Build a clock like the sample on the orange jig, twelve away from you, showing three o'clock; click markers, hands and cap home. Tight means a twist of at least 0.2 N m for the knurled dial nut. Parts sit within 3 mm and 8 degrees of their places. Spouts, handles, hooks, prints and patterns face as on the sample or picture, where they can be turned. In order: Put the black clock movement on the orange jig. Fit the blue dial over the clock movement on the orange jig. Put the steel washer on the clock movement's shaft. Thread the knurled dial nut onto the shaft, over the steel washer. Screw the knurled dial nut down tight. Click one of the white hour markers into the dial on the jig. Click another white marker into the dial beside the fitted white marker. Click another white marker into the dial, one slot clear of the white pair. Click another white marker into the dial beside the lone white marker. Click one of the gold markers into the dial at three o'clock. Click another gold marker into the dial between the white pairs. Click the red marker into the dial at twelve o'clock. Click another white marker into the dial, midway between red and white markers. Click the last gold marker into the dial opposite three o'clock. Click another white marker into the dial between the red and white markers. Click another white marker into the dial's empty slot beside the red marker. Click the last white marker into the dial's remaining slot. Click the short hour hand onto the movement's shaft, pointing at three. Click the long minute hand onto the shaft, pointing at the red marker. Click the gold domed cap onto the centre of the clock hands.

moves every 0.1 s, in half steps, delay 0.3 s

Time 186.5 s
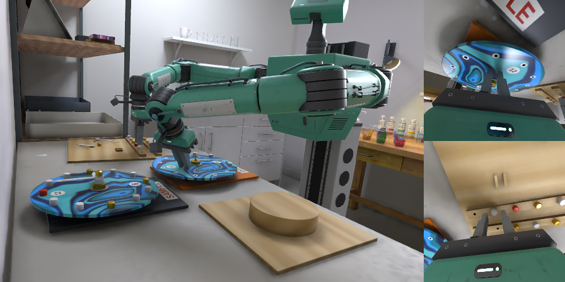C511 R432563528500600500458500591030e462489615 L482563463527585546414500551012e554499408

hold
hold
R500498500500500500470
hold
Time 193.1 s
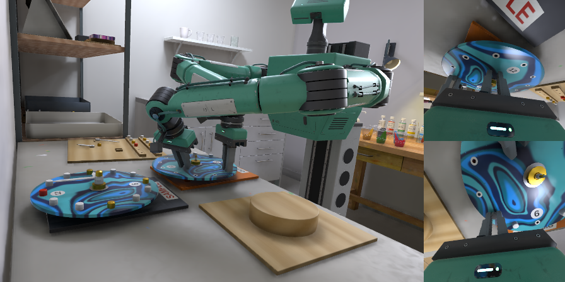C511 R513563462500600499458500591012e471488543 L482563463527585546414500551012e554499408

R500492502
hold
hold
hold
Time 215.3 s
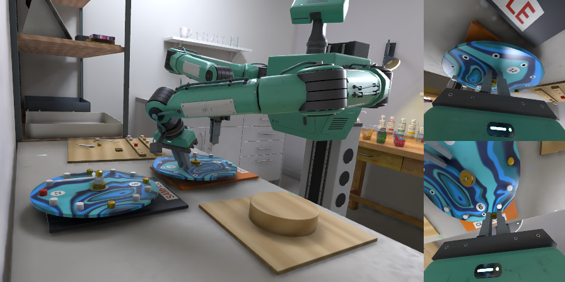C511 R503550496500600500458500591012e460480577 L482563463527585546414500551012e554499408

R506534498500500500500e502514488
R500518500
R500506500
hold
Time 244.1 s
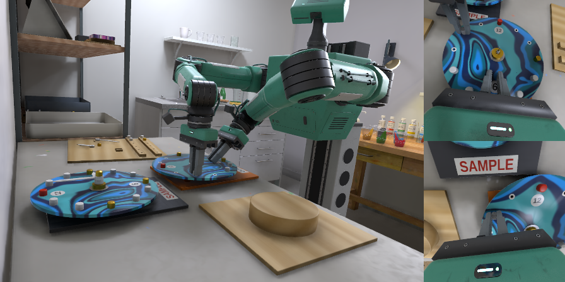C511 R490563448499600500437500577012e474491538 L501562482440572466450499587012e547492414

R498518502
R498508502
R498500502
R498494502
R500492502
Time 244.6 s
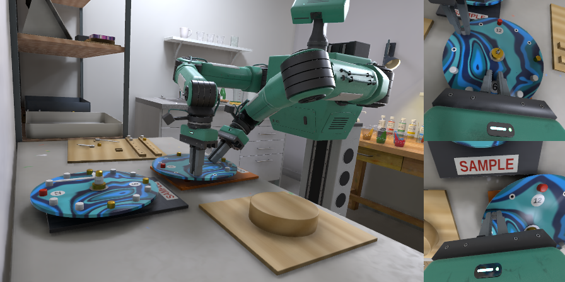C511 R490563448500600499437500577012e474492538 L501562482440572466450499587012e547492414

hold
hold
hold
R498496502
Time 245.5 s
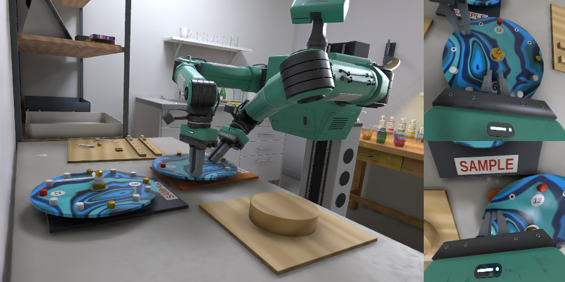C511 R490563448500600499437500577024e474491538 L501562482440573466451499587012e547492414

R502488500
R500474502500500500505
R494452510500502500500
R489438522500508500500
R476446551500518500500e476464549
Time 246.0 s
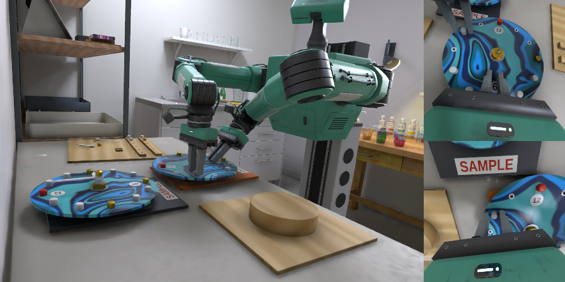C511 R490562448500600500437500577025e474491538 L501562482440573466451499587012e547492414

R465468575502526498500e467472571
R454486594502534498500
R452496600500536500500
R452500600500536500500
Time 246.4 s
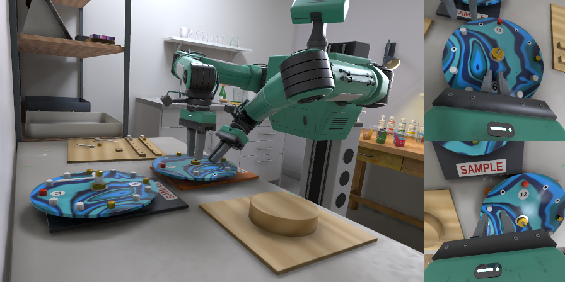C511 R488551452499600499442500581030e471484544 L501562482440572466451499587012e547492414

R452500600500536500500
R452500600502536498500
R452500600502536498500
R452500598500536500500e492494596
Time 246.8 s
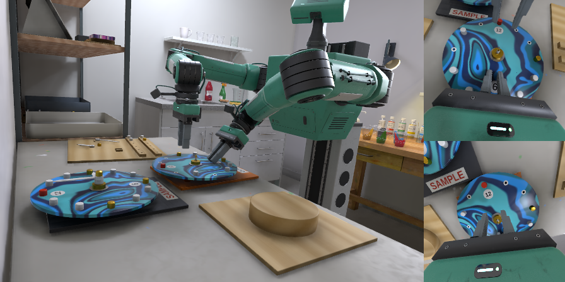C511 R478549472499600499464500593030e463481564 L501562482440573466451499587012e547492414

R452500598500536500500e498490596
R452500600502536500500e502496598
R452500600502536500500
R452500598500536500500
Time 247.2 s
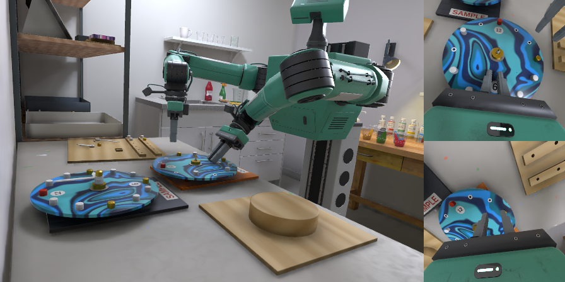C511 R467550493500600499489501599030e459481585 L501562482440573466451500587012e547492414

R452498598500536500500
R452498598502536500500
R452500598502538500500e523502587
R452500598500538500500e527500583
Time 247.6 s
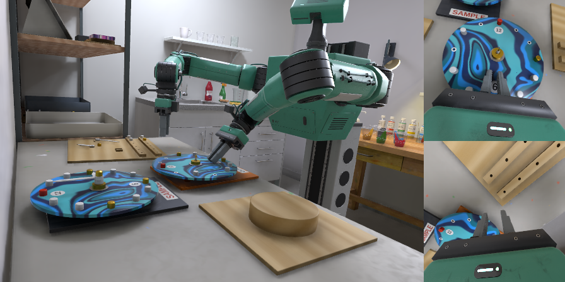C511 R457550514500600499516501599030e461481607 L501562482440573466451500587012e547492414

R452500600500536500500
R452500598502536500500
R452500596502536500500
R452498598500536500500
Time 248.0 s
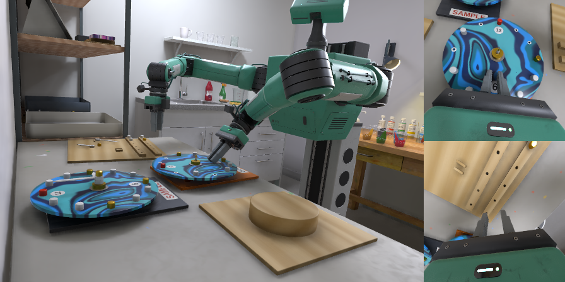C511 R446550535500600500541501591030e465481625 L501562482440573466451500587012e547492414

R456502594500534500500
R459514582500530500500e528508545
R468530563502524500500
R479544539502516500500
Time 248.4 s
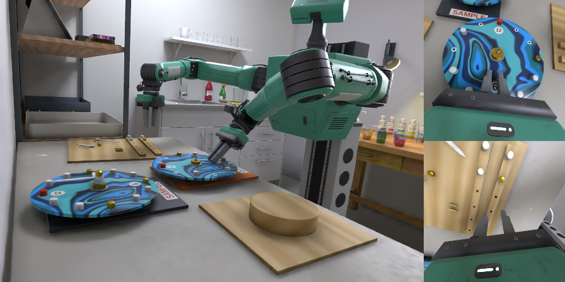C511 R436550556500600500564500577030e472484641 L501562482440573466451500587012e547492414

R493550518
R498542504500502502500
R500526500
R502512498
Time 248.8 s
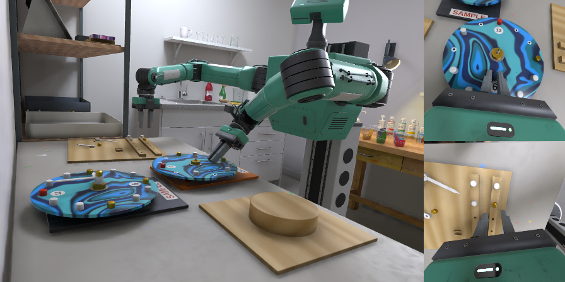C511 R429555570500600500576500564030e477486648 L501562482440572466451500587012e547492414

hold
hold
hold
hold
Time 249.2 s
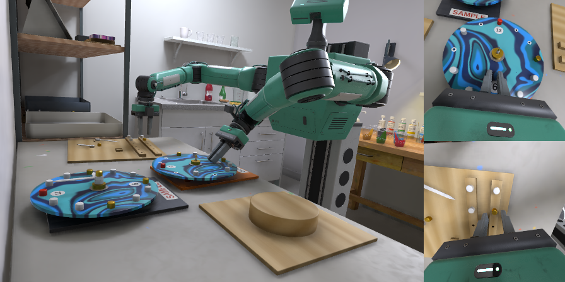C511 R428562571500600500577500564030e477488648 L501562482440573466451500587012e547492414

hold
hold
R502498496
hold
hold
R500500500
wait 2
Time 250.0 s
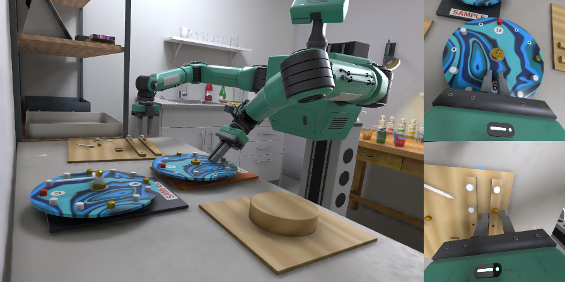C511 R429562570500600500577500564030e477488648 L501562482440573466451500587012e547492414

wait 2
R502510500
R502522500
R502526500
R500522500
R500512498
hold
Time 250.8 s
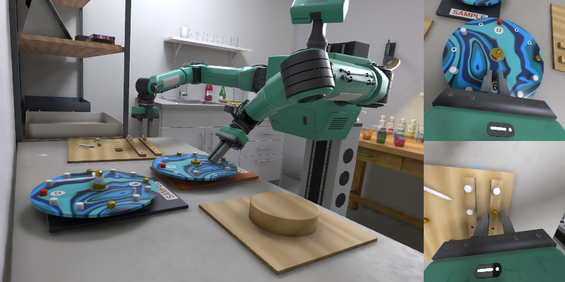C511 R429564571500600500577500564030e476489648 L501562482440573466451500587012e547492414

R502498498
R502498500500500500470
hold
hold
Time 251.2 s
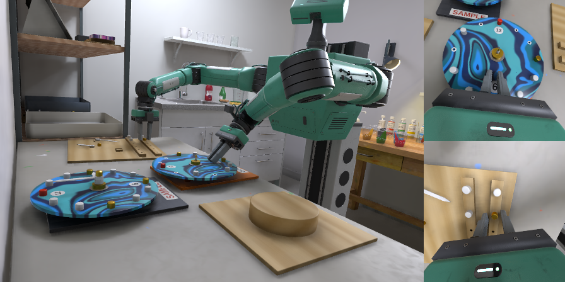C511 R428567570500600500577500564030e476490648 L501562482440573466451500587012e547492414

hold
R502498498
R502486498
R502470498
R502444496e500480498
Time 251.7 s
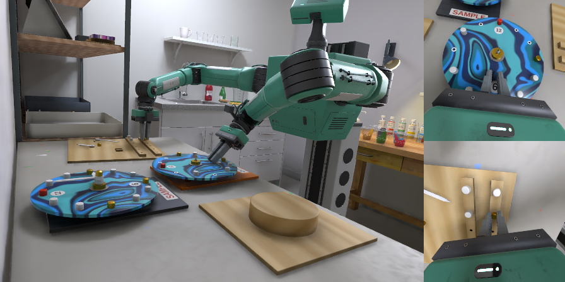C511 R429567571500600500577500564012e476490648 L501562482440573466451500587012e547492414

R506426490
R521426469
R536444445
R549468420
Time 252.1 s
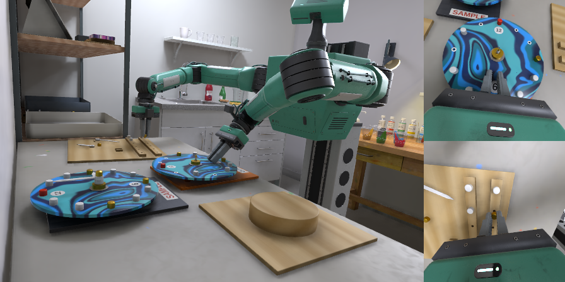C511 R429561570500600500577500564012e477488648 L501562482440573466451500587012e547492414

R559488408e468484445
R560500406e466484435
R560500404500500498500
R562500404
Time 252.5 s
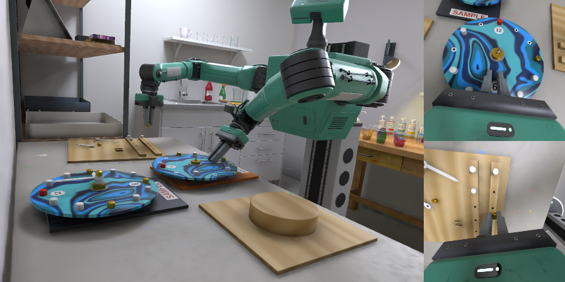C511 R435549560499600500577500564012e474484644 L501562482440572466451500587012e547492414

R560500404
R560500406
R560498404e473490409
R560498404e476488407
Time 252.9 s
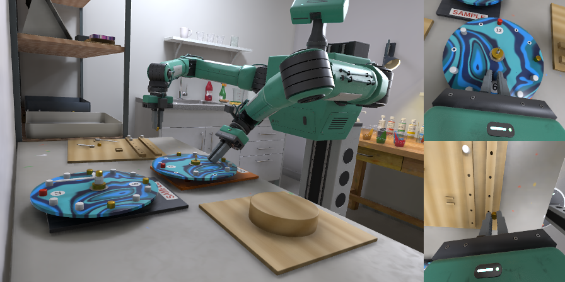C511 R448550540500600500577500564012e467482630 L501562482440573466450500587012e547492414

R560500404e482488401
R562500404500500500500
R560498404
R560498404
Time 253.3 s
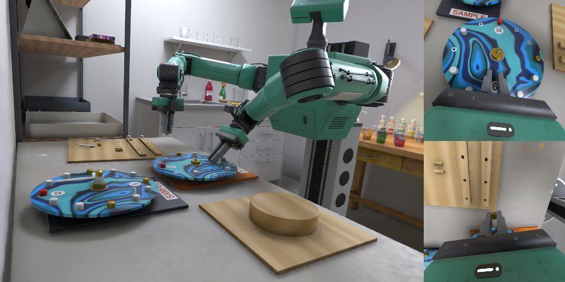C511 R460549520500600500577500564012e462479612 L501562482440573466450500587012e547492414

R560500406
R560500404
R558500406
R558498404e520494393
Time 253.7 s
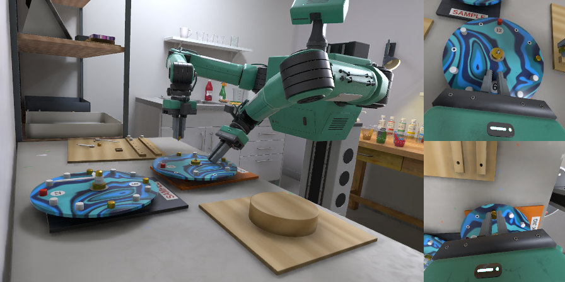C511 R473549500500600500577500564012e460478590 L501562482440573466450500587012e547492414

R560498404e526496393
R560498404
R559502408
R555506412
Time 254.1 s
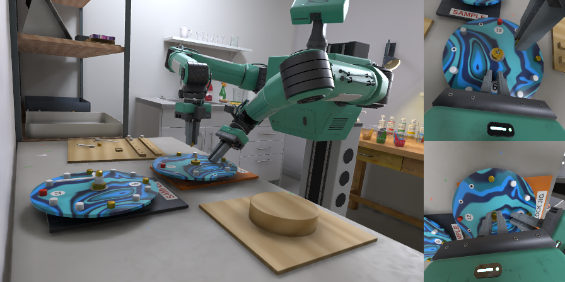C511 R486550480500600500577499564012e462478568 L501562482440573466450500587012e547492414

R549514420
R536528445
R521542469
R508540488
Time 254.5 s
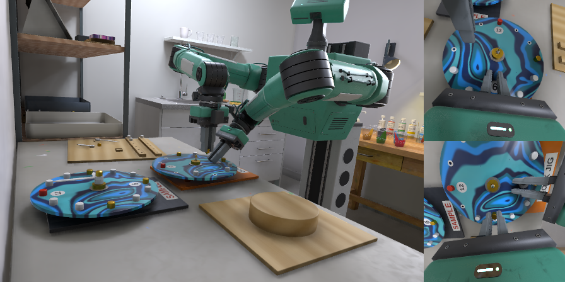C511 R497550462500600500577499564012e470480547 L501562482440573466450499587012e547492414

R502528496
R500512502
hold
hold
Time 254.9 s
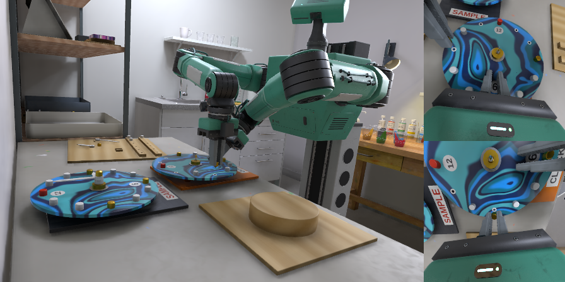C511 R504557452500600500577500564012e474484538 L501562482440573466450499587012e547492414

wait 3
R500500502
hold
R498500502
R498500502
R500500502
hold
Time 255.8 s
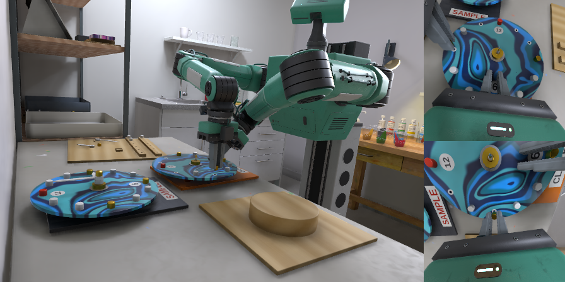C511 R504559452500600500577500564012e474485538 L501562482440573466451499587012e547492414

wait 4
R500506502
R500510500
R500514500
R500514500
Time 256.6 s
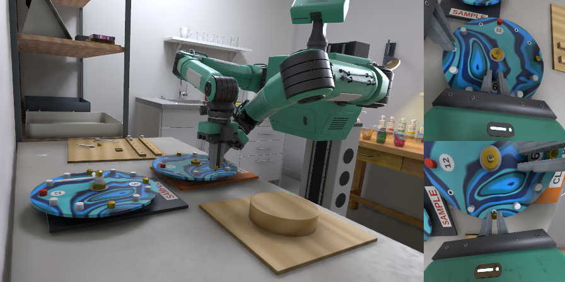C511 R504559452500600500577500564012e474485538 L501562482440573466451499587012e547492414

R500514502
R500510502
R500506502
hold
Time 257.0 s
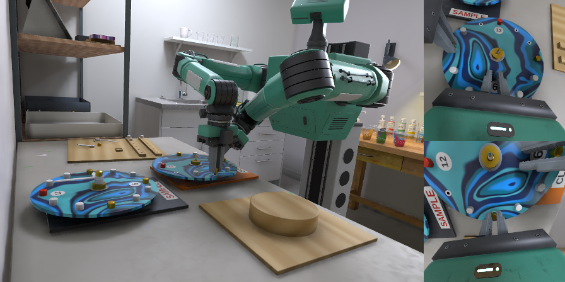C511 R504562452500600500577500564012e474487538 L501562482440573466451499587012e547492414

hold
R500502502
R500500502500500500513
hold
hold
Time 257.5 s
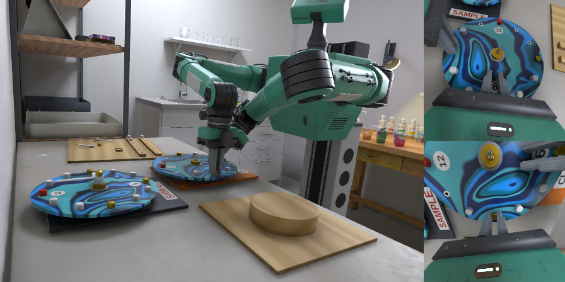C511 R504563452500600500577500564012e474487538 L501562482440572466451499587012e547492414

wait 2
R500492500
R500484500
R500482500
R500486500
